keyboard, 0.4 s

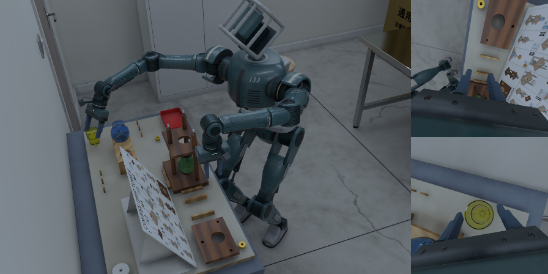R -575 1151 1551, -33 86 -38, -74 1 67, 76. L -21 1024 1110, -1 100 0, -95 0 -31, 36. Base. Camera 1252, -3 61 79, 100 5 0

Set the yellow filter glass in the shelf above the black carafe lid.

R> x23
